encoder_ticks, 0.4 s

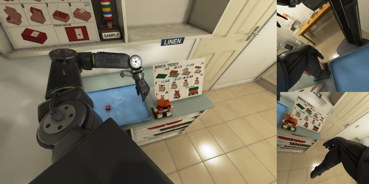R joints 6 98 27 142 100 -72 35, 351 -240 366, 0 0 -100, 92 39 0, 81, tips 13 -10 103, 18 89 104, 3 90 105, -11 90 102, -24 88 86. L joints 95 78 -106 113 124 -72 -82, 370 277 177, -1 0 -100, 30 95 0, 27, tips 12 -12 104, 12 -67 105, 5 -37 62, -8 -34 55, -18 -33 50. Torso joints 705. Base. Head 43 49. Camera 110 54 613, 48 45 -75, 68 -73 0
2113,3165,2355,3662,3190,1233,2448,81,13,-10,103,18,89,104,3,90,105,-11,90,102,-24,88,86,3132,2941,847,3338,3459,1230,1116,27,12,-12,104,12,-67,105,5,-37,62,-8,-34,55,-18,-33,50,705,0,0,2048,2536,2601

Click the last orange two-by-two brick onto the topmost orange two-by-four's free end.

2111,3167,2354,3662,3189,1234,2448,81,13,-10,103,18,89,104,3,90,105,-11,90,102,-24,88,86,3092,3201,839,3408,3412,1277,1137,27,12,-12,104,12,-67,105,5,-37,61,-8,-34,54,-18,-33,50,705,0,0,2048,2535,2602
